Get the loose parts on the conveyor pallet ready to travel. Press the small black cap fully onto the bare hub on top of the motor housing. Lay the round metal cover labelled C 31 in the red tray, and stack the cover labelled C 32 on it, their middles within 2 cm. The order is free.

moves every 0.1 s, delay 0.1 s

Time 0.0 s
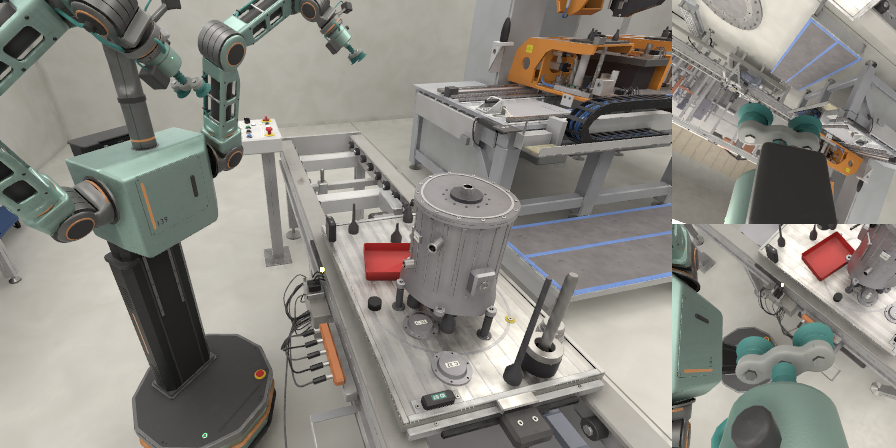C531 R433534432535574557591488460040e354533383 L518536547566575504463528588040e429523510

hold
Le494497503
Le484494508
Le479492511
Le478491513
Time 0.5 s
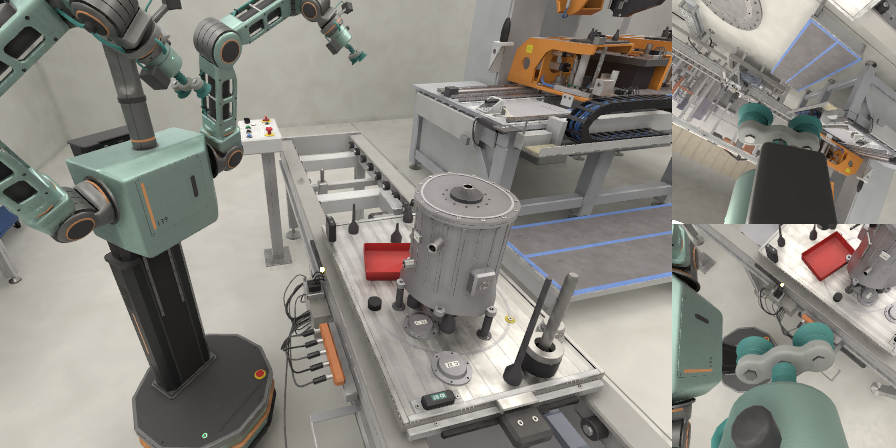C531 R433534432535574557591489460040e354533383 L519536547566575504463528588040e426521512

Le478492514
Le481494513
L501513492498499504500
L502532482494498510500e513504490
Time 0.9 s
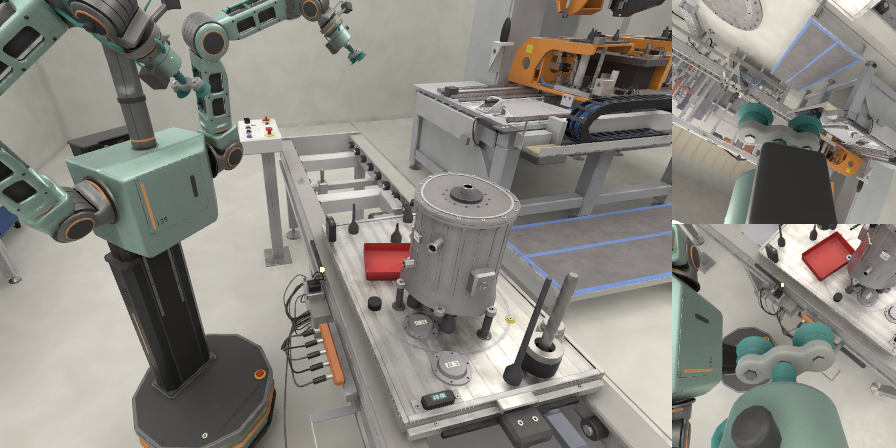C531 R432534432535574557591488460040e354533383 L518536547566575503463529588040e417518518

L503545475492497510500e519509480
L504549473492497507500e510509478
L503548473493496504500e498505486
L501546474493496503500e492501494
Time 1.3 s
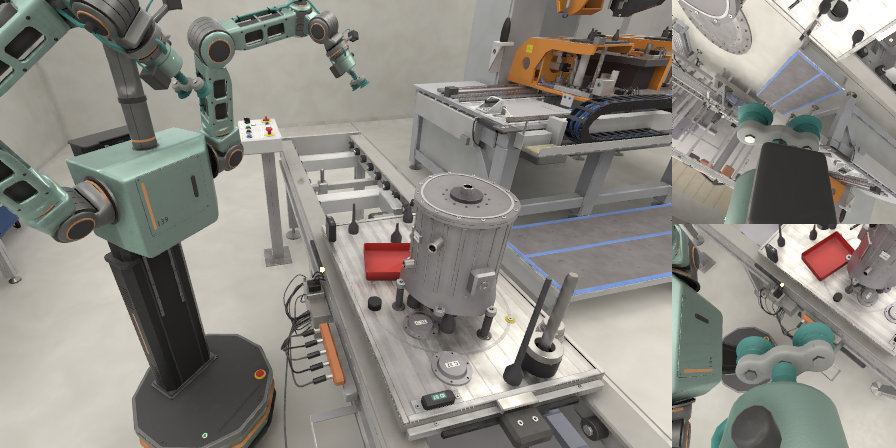C531 R433534431535574557591489460040e354533383 L520556536556583497455533583040e422521511

L499546475493496503500e492499500
L501547475493496502500e496499500
L503547474494496502500e501501498
L503548473494496502500e507503495
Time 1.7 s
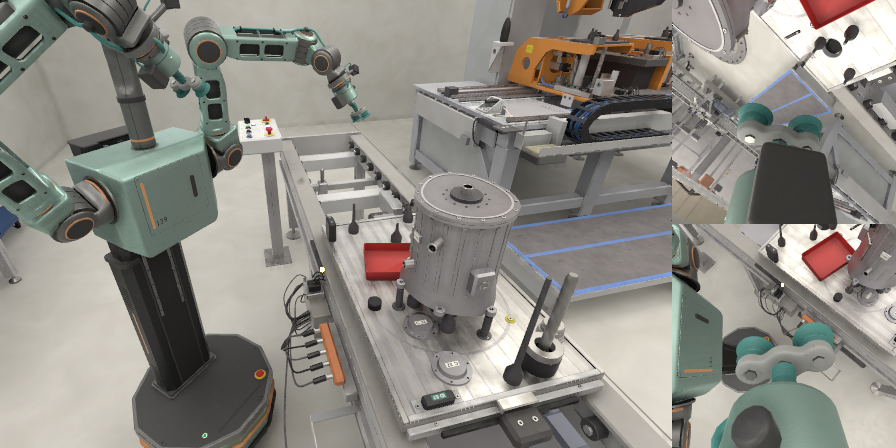C531 R432534432535574557591488460040e354533383 L520577525553584492449540576040e419521510

L502547473494496501500e510505492
L502547474493496501500e513503497
L502547474493496500500e516505496
L502547475493496500500e519509489
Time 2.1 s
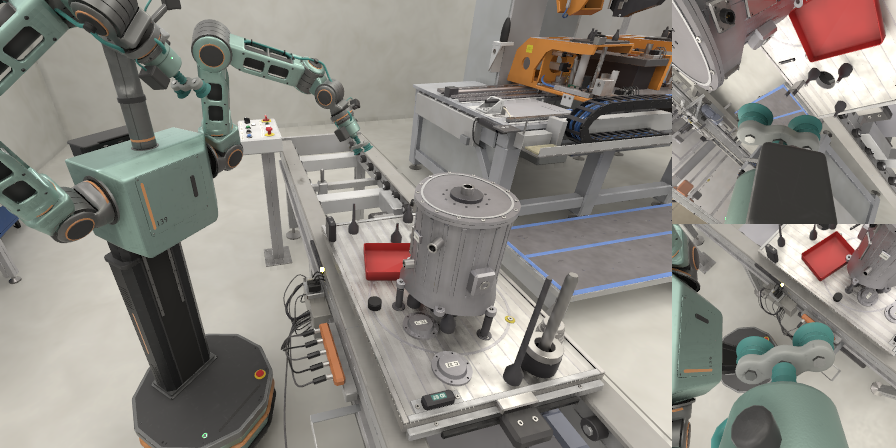C531 R432534432535574557591488460040e354533383 L522600512552584486443547568040e425523507

L502547474493496500500
L502547474493497500500e524510492
L502547474493497500500e527509500
L502548474493496499500e530510503
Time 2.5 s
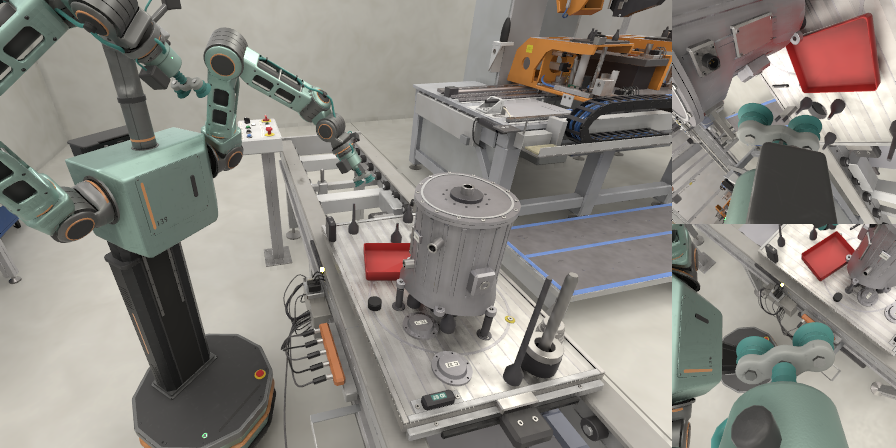C531 R433534431535574557591489460040e354533383 L522619502553583481440552560040e433527503

L502547475494496500500e530515496
L502546475495496503500
L503547473496496507500
L503547473498496511500
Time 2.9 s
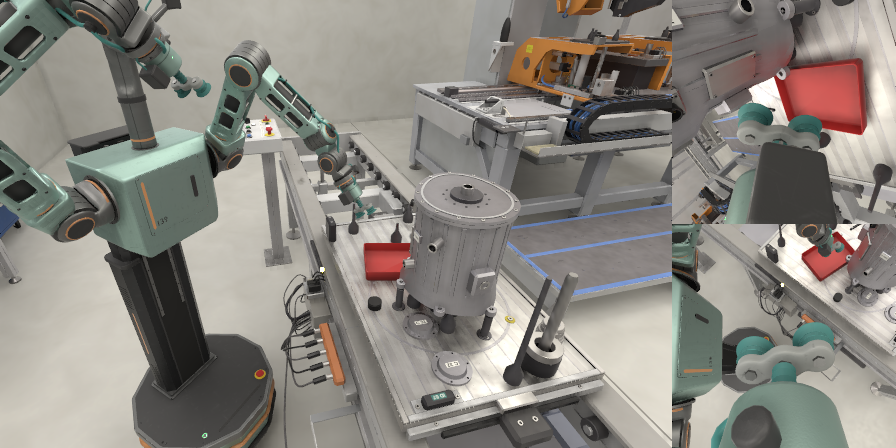C531 R433534432535574557591488460040e354533383 L523639491551583478434555552040e446533501

L502548475500496514500
L502548477502495516500
L502549478504495516500
L502549478505495516500
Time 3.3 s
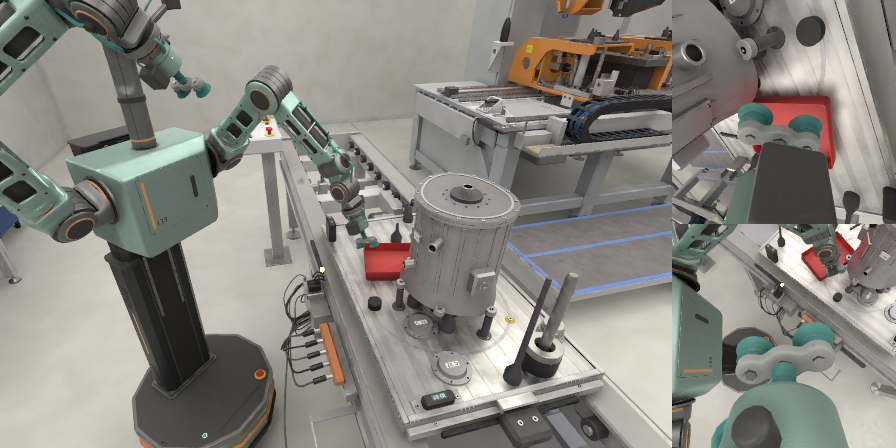C531 R433534432535574557591488460040e354533383 L524661480534592482421538547040e459547495

L502549480505494515500
L502547484506494514500
L501544489506495512500
L500540494505496511500
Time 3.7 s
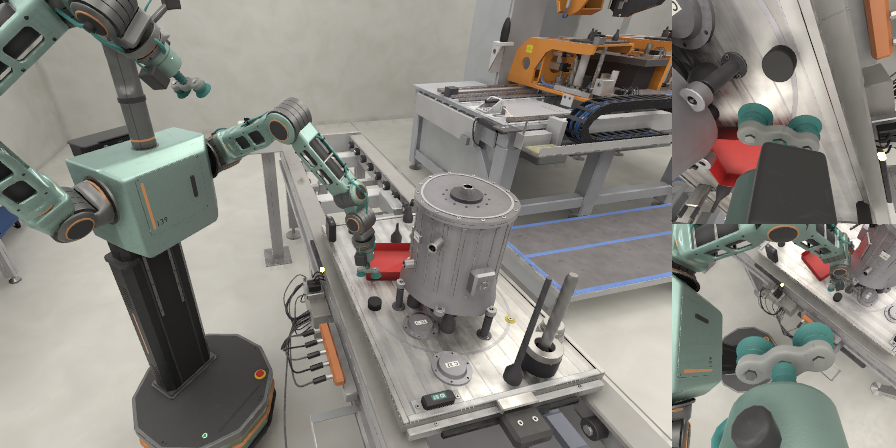C531 R433534431535574557591488460040e354533383 L525682472513599493411515542040e470565490

L500528497504497507500
L500511499502499503500
hold
hold
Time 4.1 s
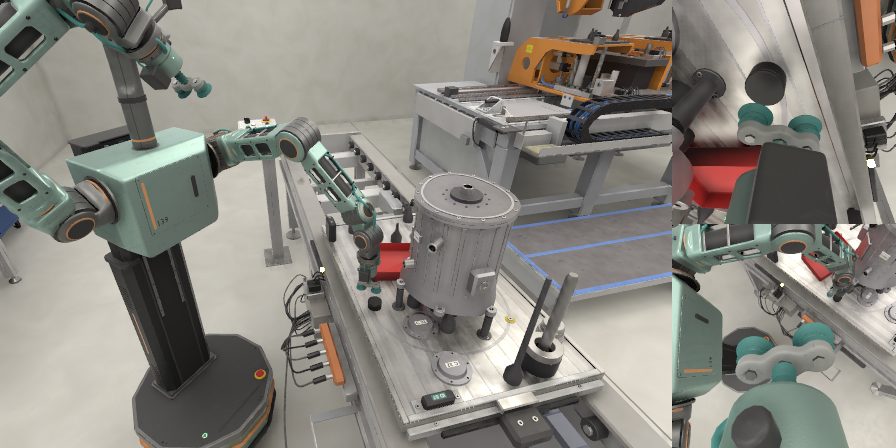C531 R433534432535574557591489460040e354533383 L525692470504600498408504540040e476577489

hold
hold
L500507499500500500460
L500514498
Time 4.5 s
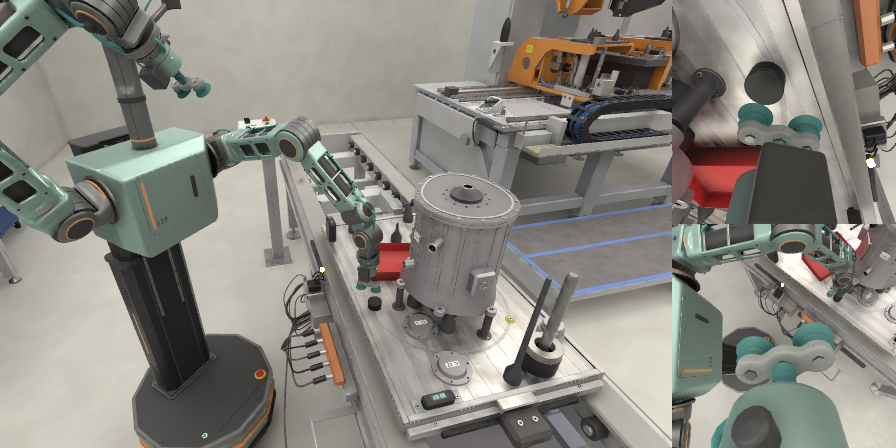C531 R433534432535574557591488460040e354533383 L525692470504600498408505540040e476577490

L499517497
L499515497
L499514498
L500513500
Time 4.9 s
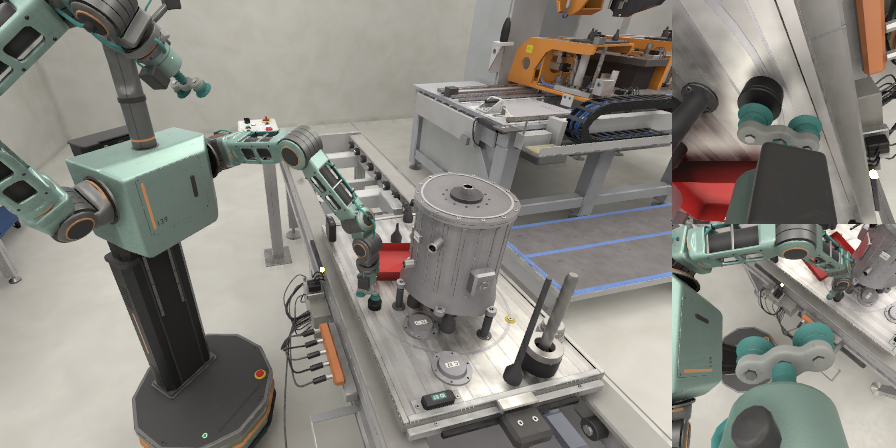C531 R433534432535574557591488460040e354533383 L524699469504600498408505540000e477584488

L500509500
L500506500
L500506500500500501500
L500504500
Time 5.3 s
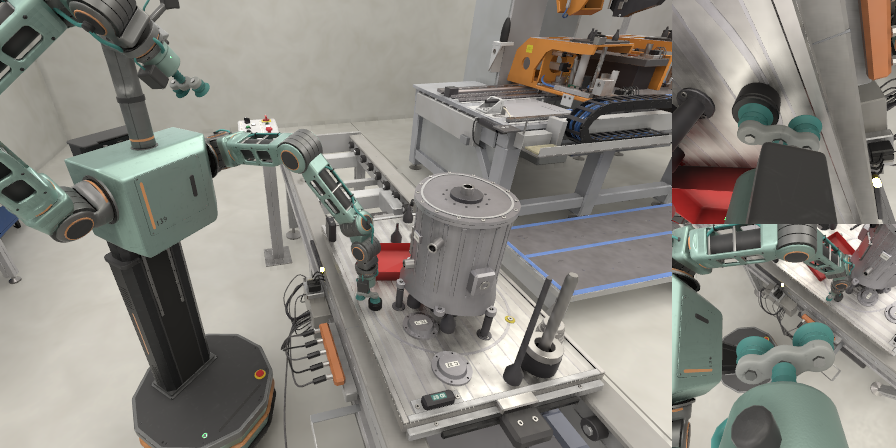C531 R432534432535574557591488460040e354533383 L524701469507600496409507540000e477585488

L500498500
L500489500
L500477500
L499470501
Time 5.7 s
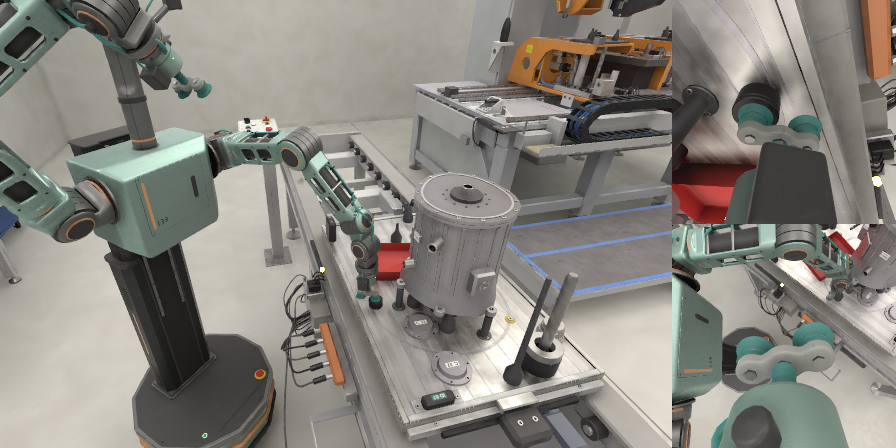C531 R433534432535574557591489460040e354533383 L525698469507600496409508540000e477583488

L498479501
hold
L500500500
hold
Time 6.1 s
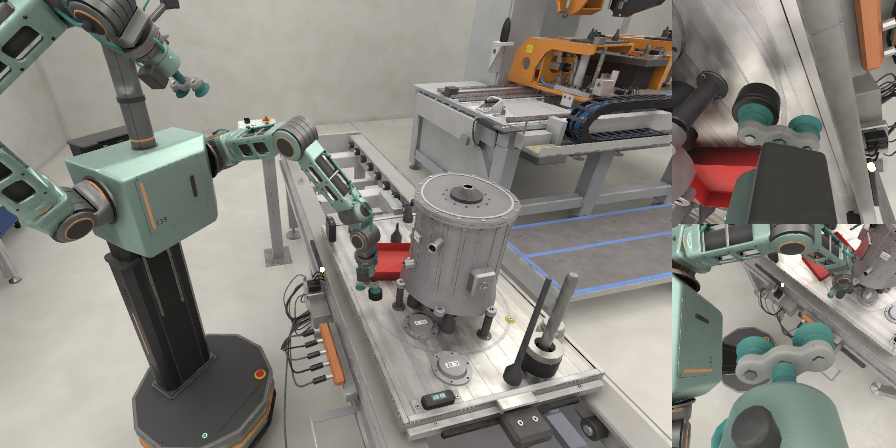C531 R432534432535574557591488460040e354533383 L524691469507600496409508540000e475576489

L500500500502500504500
R499496500e500496500 L499496501e502498502
R499489500e500489500 L500489501501500504500e502491502
R499482501e500482500 L500482500e502483502
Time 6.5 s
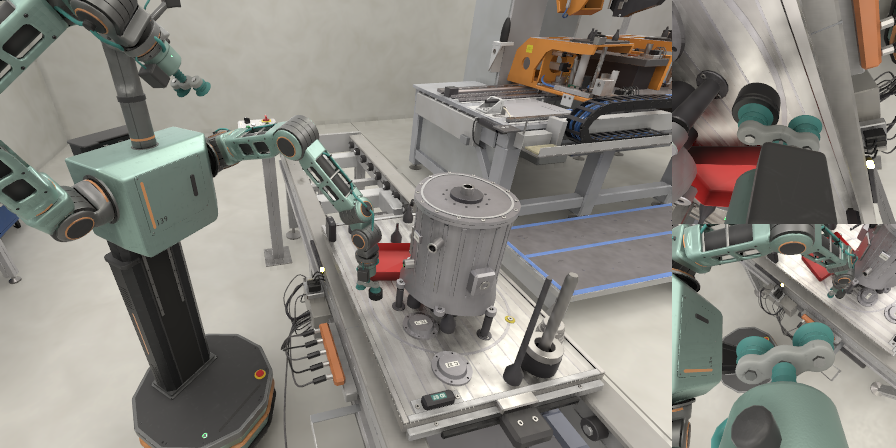C531 R433533432535574557591488460040e354532383 L524690469506600497409506540000e475576489

R500477501e500478502 L500477500e501478502
R500474500e499475505 L500474500e500475502
R500475500e499476504 L499476500e500477502
R500478501e500479501 L499479500502500504500e501479502
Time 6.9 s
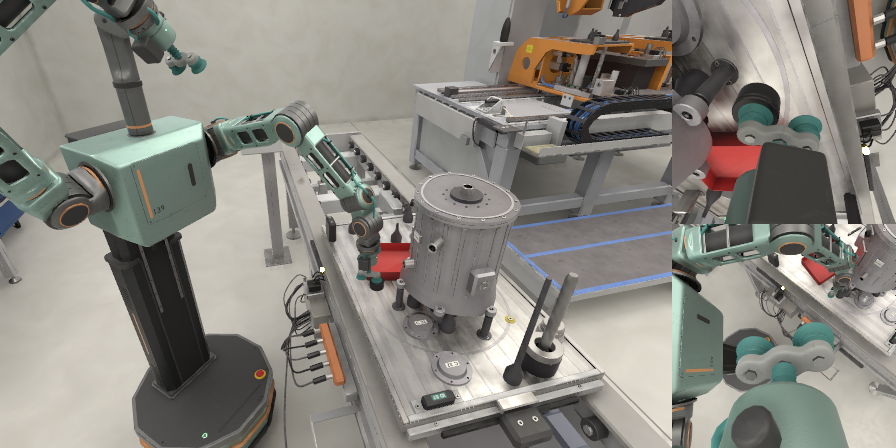C531 R432523432535574557591489460040e354523385 L525679469505600497408506540000e475567489

R500480500e501480499 L500481500e501480501
R501480500e500479499 L500480500e501479501
R501478500e500478501 L500478500e501477502
R499478500e500479500 L500478501e501478502
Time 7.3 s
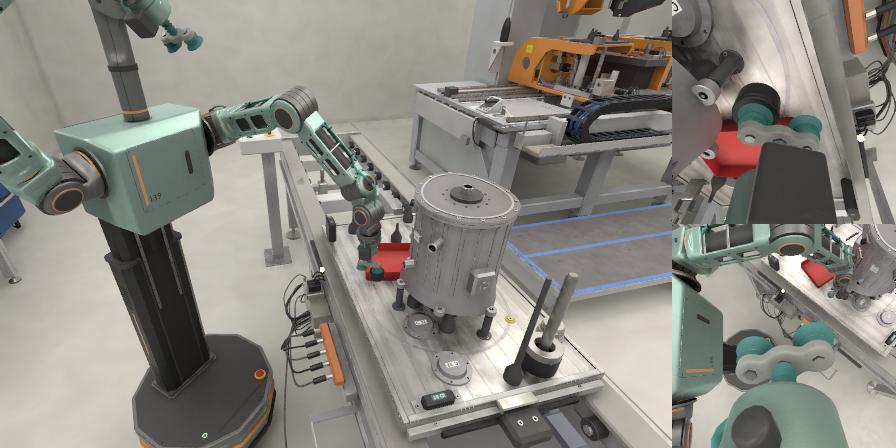C531 R433513432535574557591489460040e354513385 L524670469504600497408505540000e475558489

R499479501e500479500 L500479501e501478501
R500481501e500481498 L500482500e501480501
R501487500e501485494 L500487500e502485501
R501494499 Le502492501
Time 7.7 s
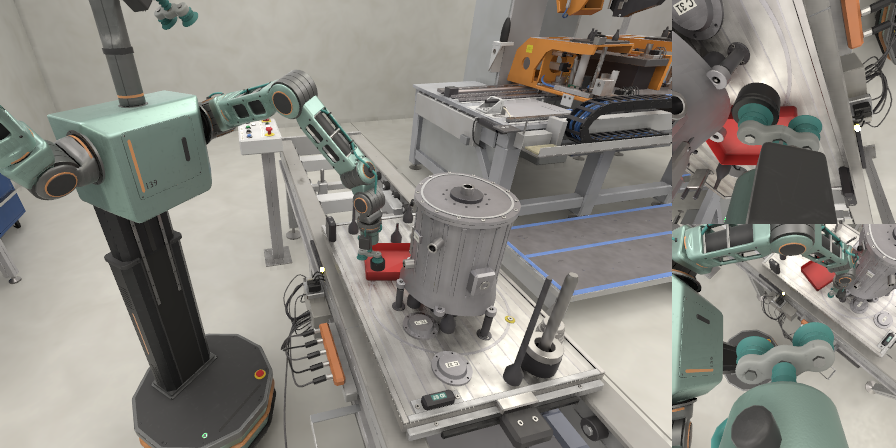C531 R432504432535574557591488460040e354504385 L524661469504600497408505540000e475549489

hold
R500500500
hold
hold
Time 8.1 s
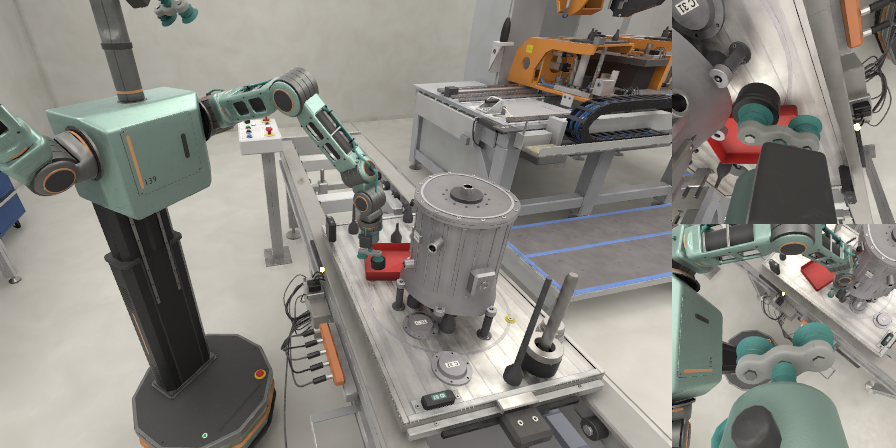C531 R433504432535574557591489460040e354503383 L525661469504600497408505540000e475547489

L499476500497500497500
L500454500494500491500
L501444500493500489500
L501445500493500489500e476455509
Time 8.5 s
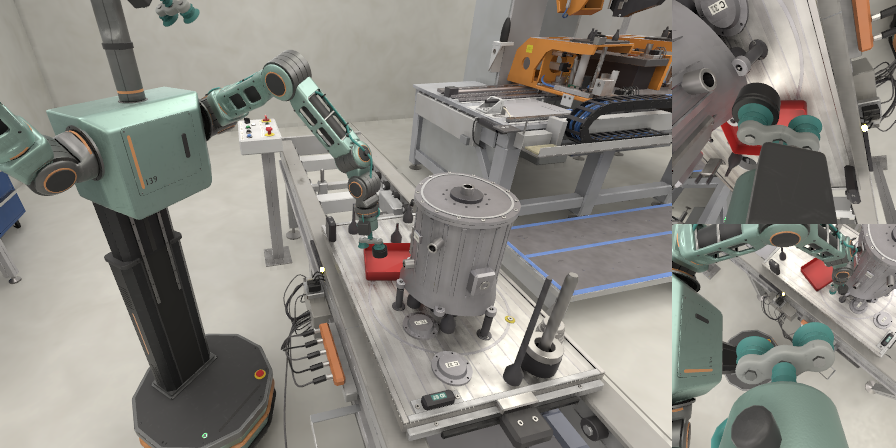C531 R433504432535574557591489460040e354502383 L525648469516598490410518539000e471537489

L503445501493499489500e475457511
L505447501493500489500e475462511
L507448500493500489500e475466512
L507448500493500489500e475469513
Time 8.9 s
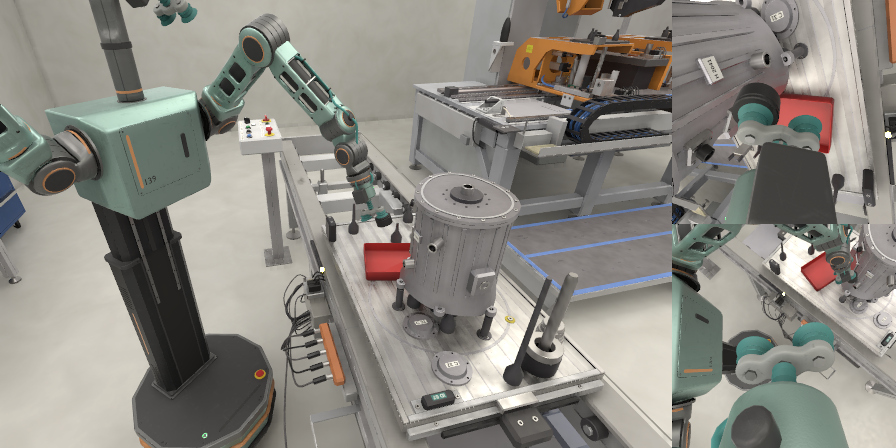C531 R433504432535574557591488460040e354502383 L527621469538589477417545534000e457515494

L511448501493500489500e478474513
L517450501494500489500e483479513
L526455502496499490500e492486513
L535461502498499492500e501493511
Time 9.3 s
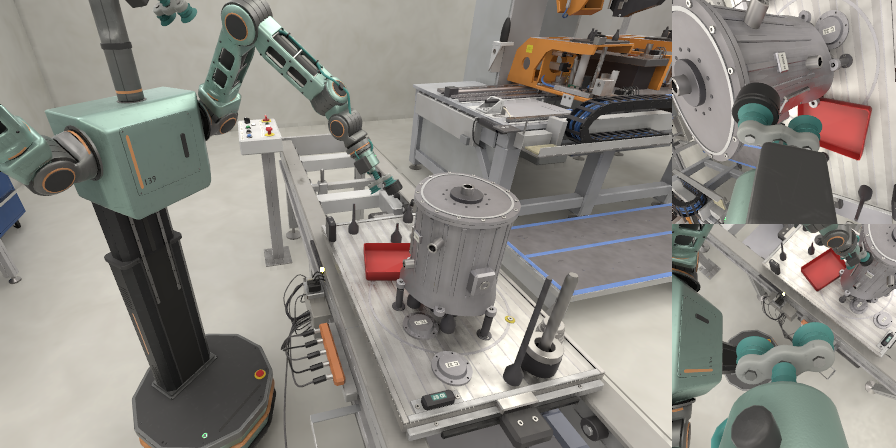C531 R432504432535574557591488460040e354502383 L532602470554578469427562528000e450507498

L543470502503499501500e514503510
L548479502508499509500e527512510
L548487502509499513500e535520510
L545493502509499514500e538527511
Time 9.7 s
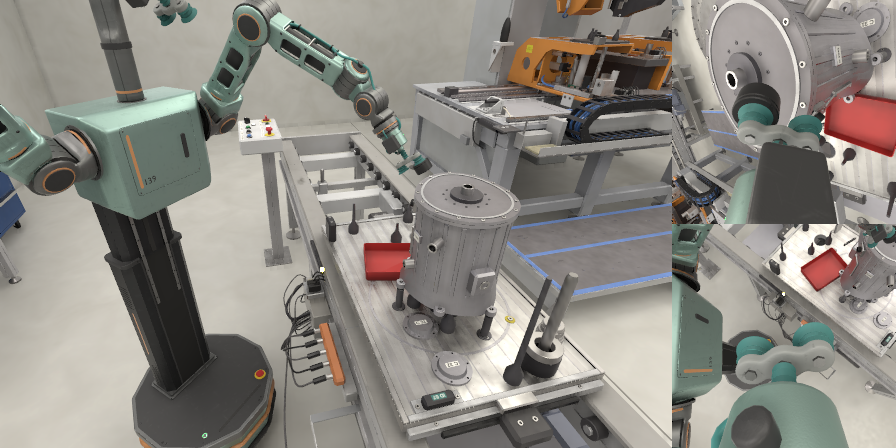C531 R432504432535574557591488460040e354502383 L551590470554580473426560530000e455508502

L540496502508499513500
L535498502506499511500
L529500502505500510500
L525503501505500510500
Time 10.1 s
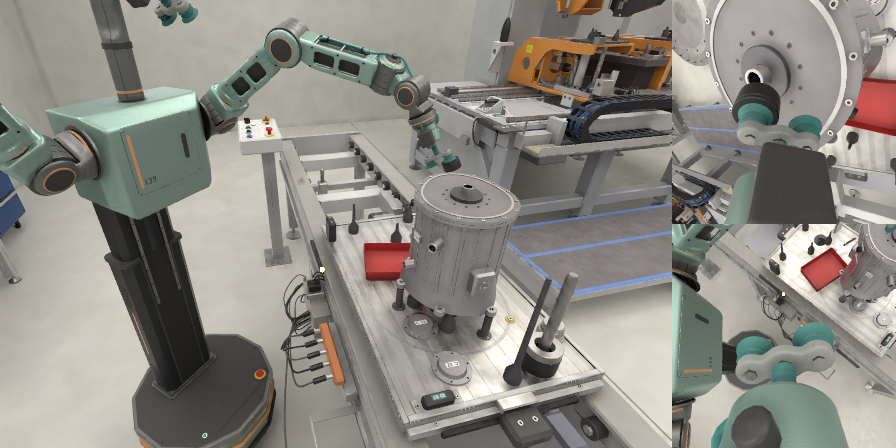C531 R433504432535574557591488460040e354502383 L568588471541589482417545534000e472521506

L522505501504500509500
L518508501503500508500
L512511502503500507500
L505512502502500506500
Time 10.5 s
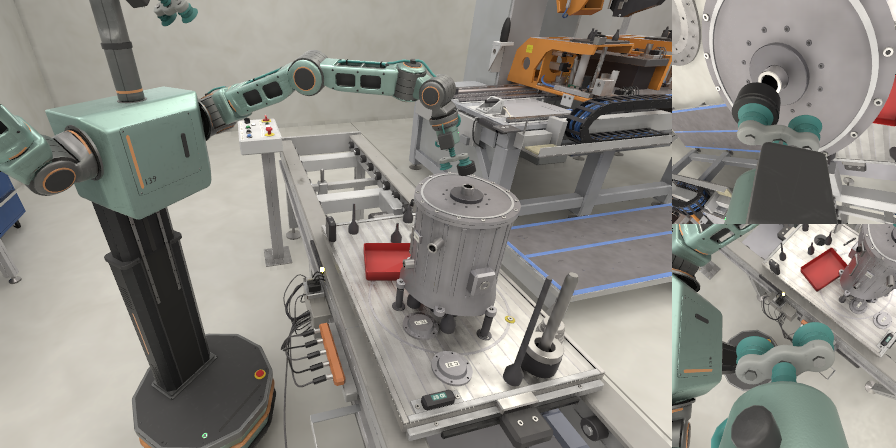C531 R433504432535574557591488460040e354502383 L577591471533594486414535536000e485539510

L500508501
L498503501501500503500
hold
hold
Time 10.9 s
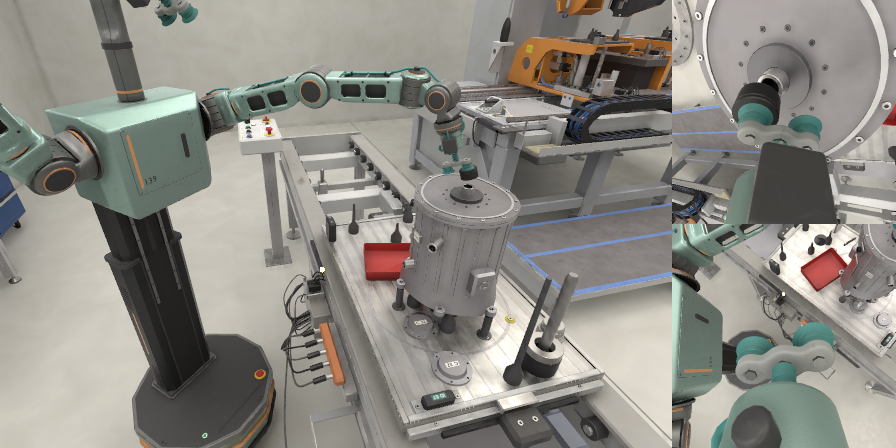C531 R432504432535574557591488460040e354502383 L579593471530594487413533536000e488548511

hold
hold
L496501501
L494501501
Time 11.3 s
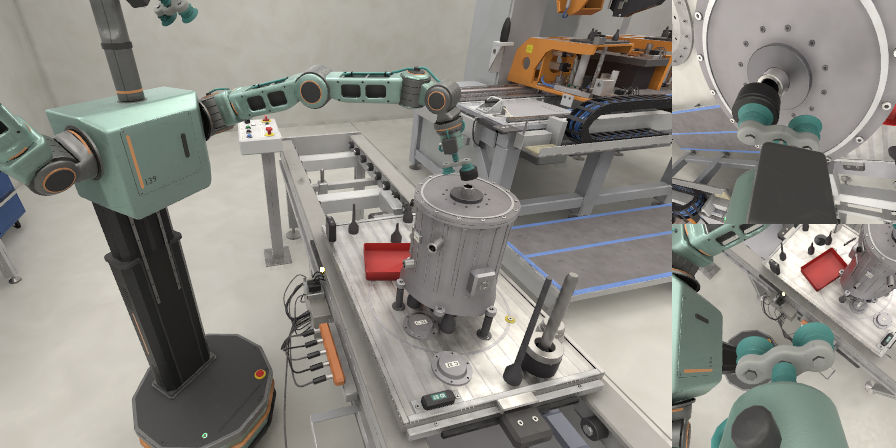C531 R433504432535574557591488460040e354502383 L579593471530594487413533536000e488548511

hold
hold
hold
hold
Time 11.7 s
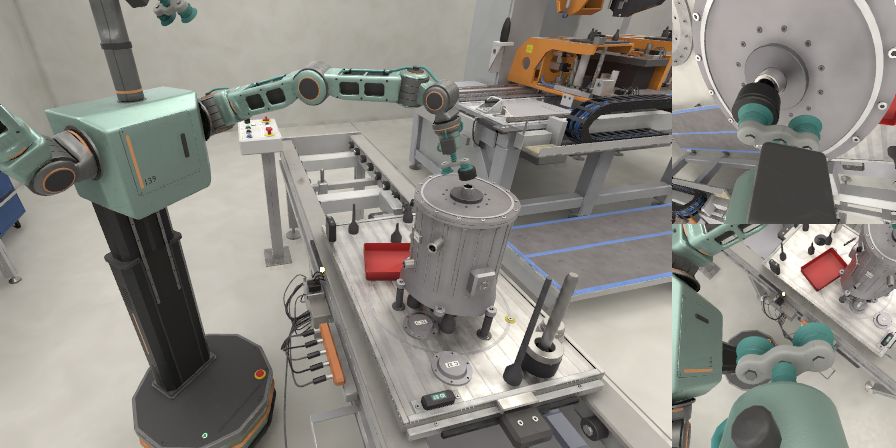C531 R432504432535574557591488460040e354502383 L578593471531594487413533536000e488546511

L497507501502499503500
L496512500
L497512500
L498509500
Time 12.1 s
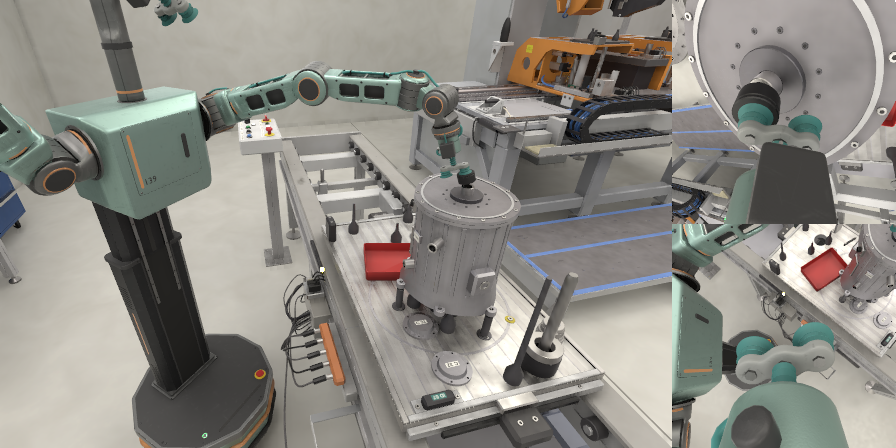C531 R432504432535574557591488460040e354502383 L578597471531594488413533536000e487546510

L499506500
L501504500
L504503499
L506502498
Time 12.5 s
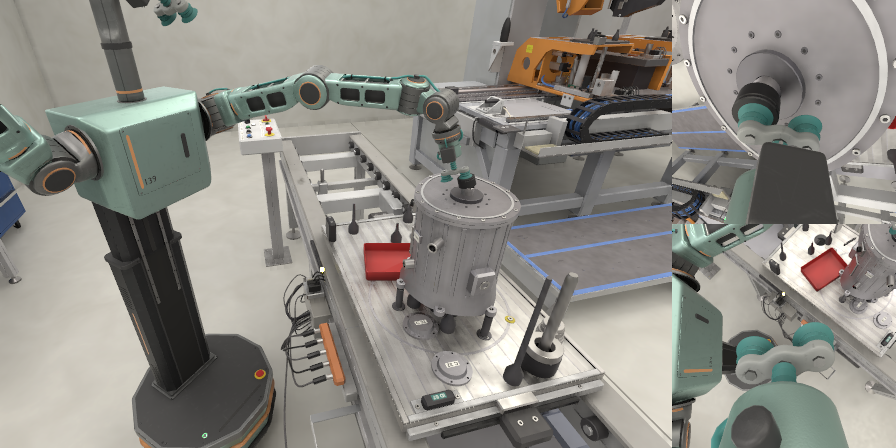C531 R432504432535574557591488460040e354502383 L579599470530595488413533536000e489551510

L505502498500500501500e501508500
Re500501501 L505504499499500499500e496489500
L504506499e497498501
Re499502505 L502508500e500508502
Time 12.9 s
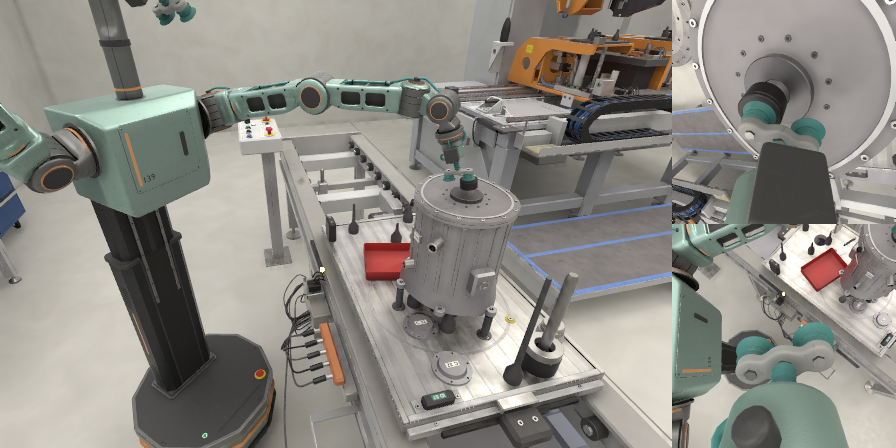C531 R432504432535574557591488460040e354502382 L581599469533594486414535536000e489552509

L503510500e500507501
Re500503505 L502512500e501509502
L501507500e500507502
Re500502505 L500506500502500503500e500507502
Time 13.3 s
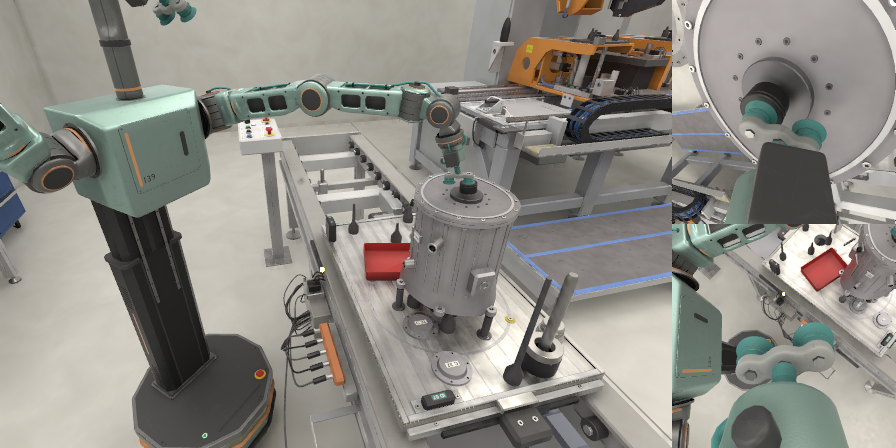C531 R432504432535574557591488460040e354502382 L581602469533594486414535536000e490553509

Re499500503 Le501504502
Re499502505 Le501504502
hold
hold
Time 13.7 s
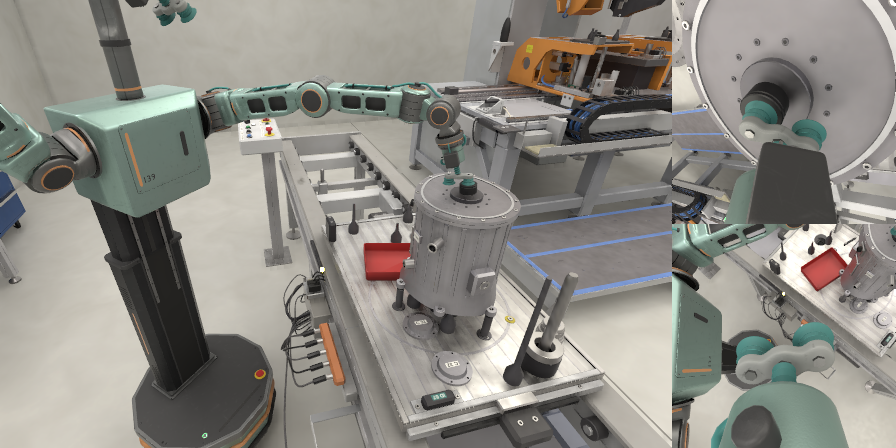C531 R432504432535574557591488460040e354502382 L581602469532594487413535536000e490554509

L500504501500500499530
hold
hold
hold
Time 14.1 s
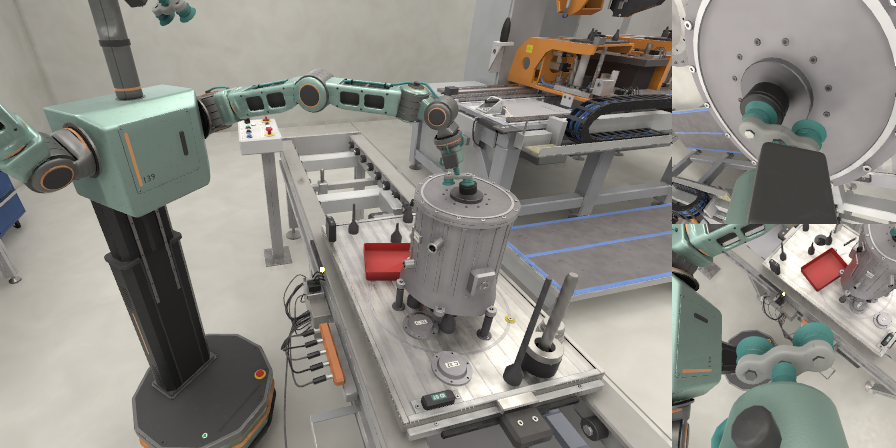C531 R432504432535574557591488460040e354502382 L581602469534593486414537536040e489550509

L501502500
hold
hold
L498496501
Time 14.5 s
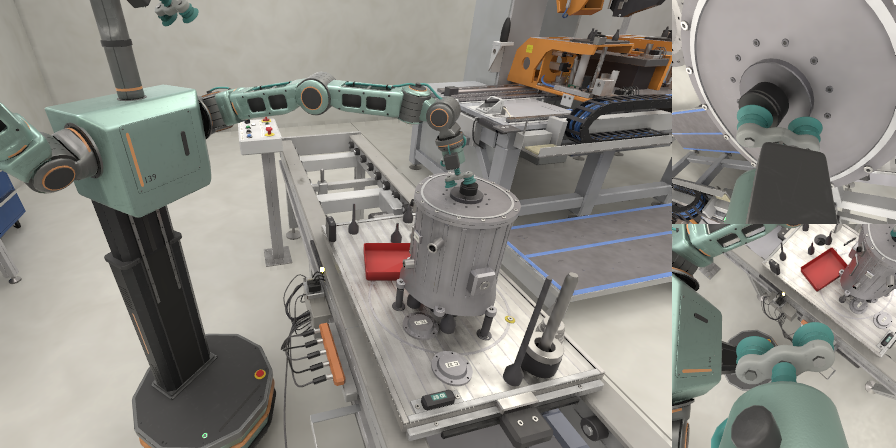C531 R433504432535574557591488460040e354502382 L581602469533594487414535536040e489552509

L499494500
L502497499
L504502498
L503503499
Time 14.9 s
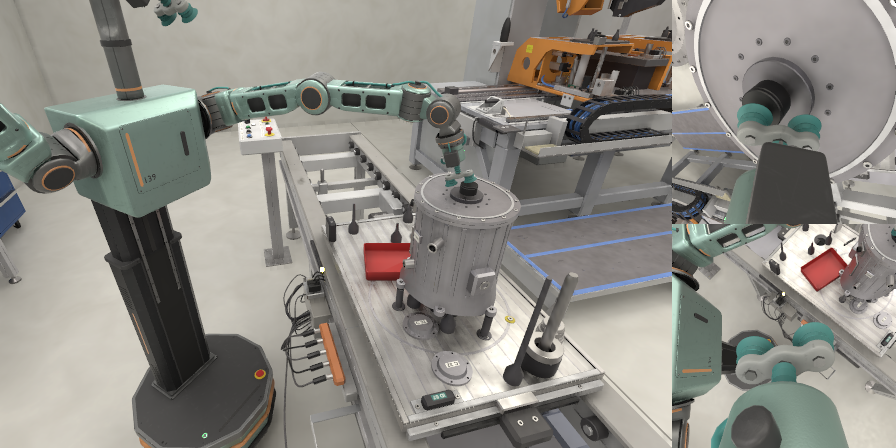C531 R432504432535574557591488460040e354502382 L581601469533594487414535536040e489552509

L501501499499500499500
hold
hold
L500500500
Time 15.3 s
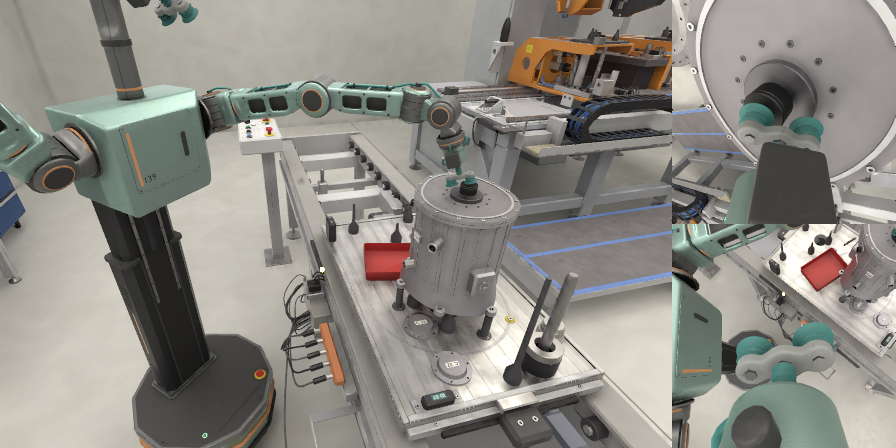C531 R432504432535574557591488460040e354502382 L582602469533593486414536536040e490554509

hold
L501505500
L500512500
L500515501
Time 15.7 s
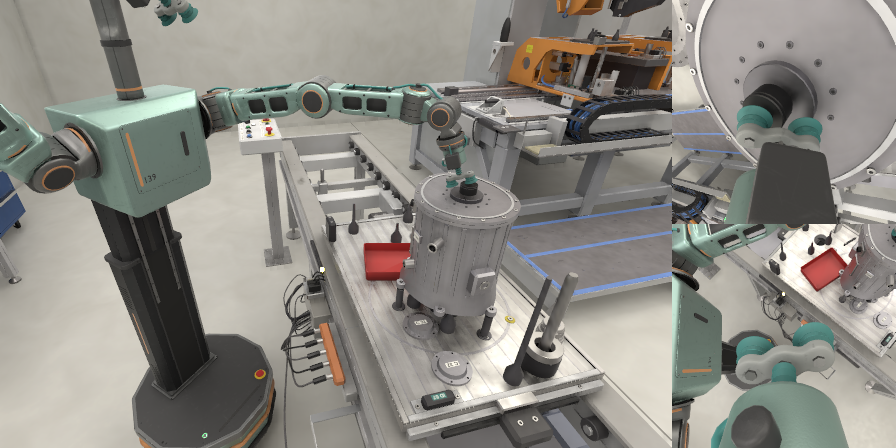C531 R433504432535574557591488460040e354502382 L582603469534593486414536536040e490554509

L500516500
L501517500
L502518500
L505518500
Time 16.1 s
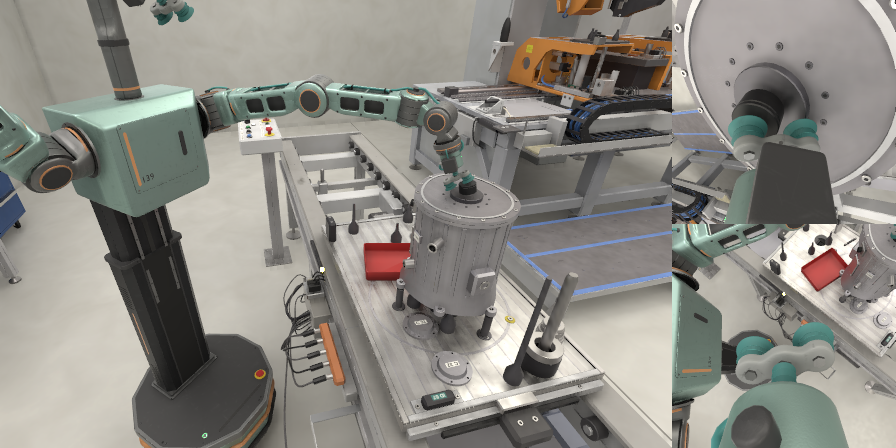C531 R431503432535574557591488460040e354502382 L581605469534593485414537536040e490554509

L506517500
L506511500
L505504499
L505497499
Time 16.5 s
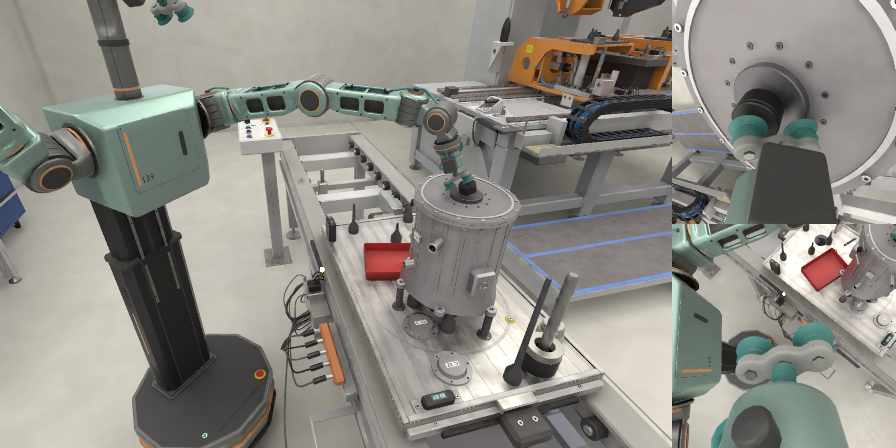C531 R432504432535574557591488460040e354502382 L581605469534593486414537536040e490554509

L503491499
L501491500
L499495501
hold
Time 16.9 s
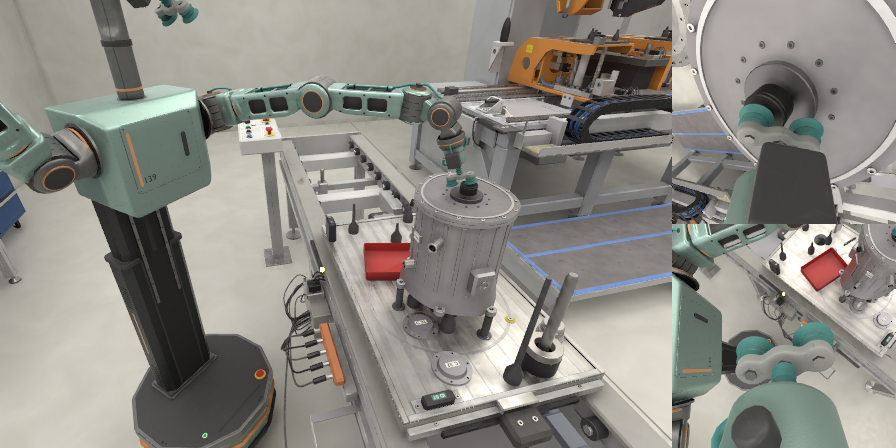C531 R433504432535574557591489460040e355502382 L582602469533593486414536536040e490554509

L500500500
hold
hold
hold
